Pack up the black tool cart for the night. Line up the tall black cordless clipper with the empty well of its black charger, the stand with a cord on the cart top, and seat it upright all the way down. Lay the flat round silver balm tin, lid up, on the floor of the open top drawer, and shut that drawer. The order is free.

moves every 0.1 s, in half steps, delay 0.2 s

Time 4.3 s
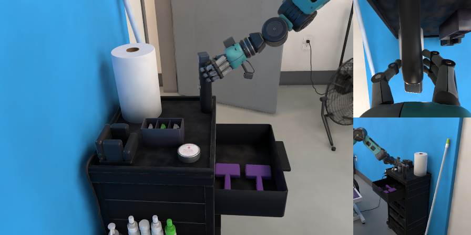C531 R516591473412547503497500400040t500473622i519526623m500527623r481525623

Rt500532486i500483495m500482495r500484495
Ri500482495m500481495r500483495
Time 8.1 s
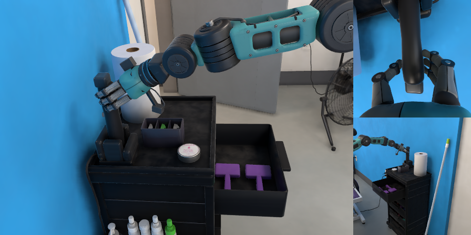C531 R452581417417550527469499405037t500475621i519524623m500527623r481524623

R501506498
hold
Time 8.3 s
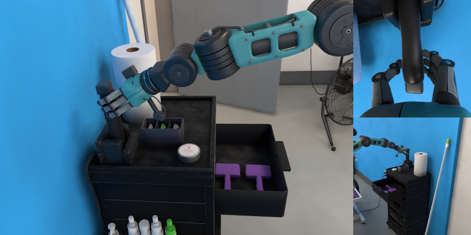C531 R452585417417550527469499405037t500475621i519524623m500527623r481524623

R500504500498500499500
hold
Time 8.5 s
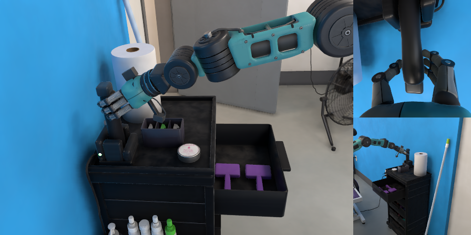C531 R452586417417549527469499405037t500475621i519524623m500527623r481524623

hold
Rt500523491i500486496m500485496r500487496
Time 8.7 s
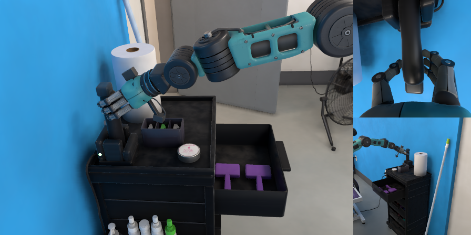C531 R452586417417550527469498405037t500476621i519524623m500527623r481524623

R500502500t500508498i500495499m500495499r500495499
Rt500499500i500501500m500501500r500501500
hold
Ri500501500m500501500r500501500
Rt500499500i500501500m500501500
Rt500498500i500503500m500503500r500503500
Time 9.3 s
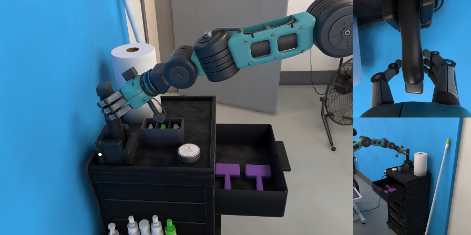C531 R452586417417550526469498405040t500473621i519526623m500528623r481525623

Rt500493500i500507500m500507500r500508500
Rt500488500i500510500m500509500r500513500
R509498496498502496500t500487500i500511500m500511500r500513500
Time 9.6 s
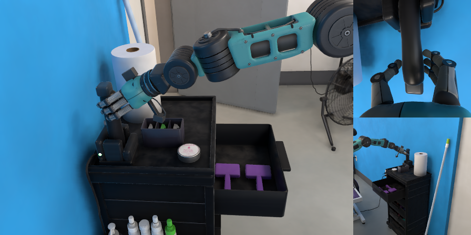C531 R452586417418550526469499405043t500472621i519527623m500530623r481527623

R527498491491506487500t500487500i500512500m500511500r500512500
R544498487487510480500t500488500i500511500m500510500r500510500
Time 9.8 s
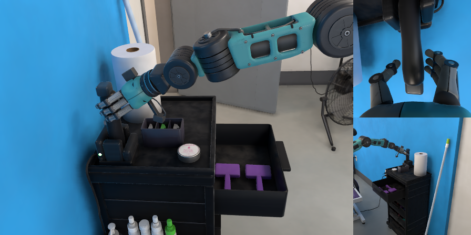C531 R452586417418550527468498405054t500466621i519533623m500535623r481534623

R554504487486514474500m500506500
R557510489483514470500
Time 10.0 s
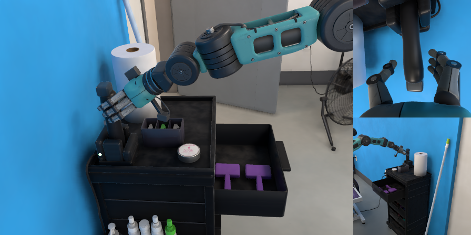C531 R456586416422556527466496406067t500460621i519540623m500542623r481541623

R555518495482514469500r500501500
R557524500482514469500
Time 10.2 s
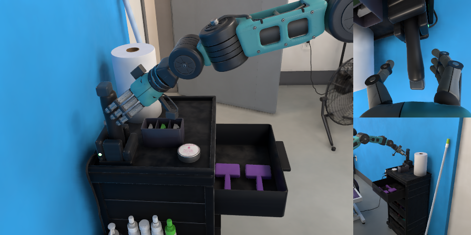C531 R463587414429565527460495408076t500455621i519545623m500545623r481545623

R555526499482514472500
R554526501482514472500
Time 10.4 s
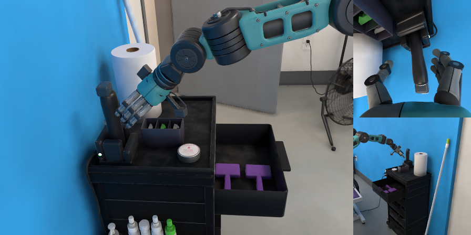C531 R469590414439575525455493411078t500453621i519545623m500546623r481546623

R554528501482514469500
R554526501482514469500
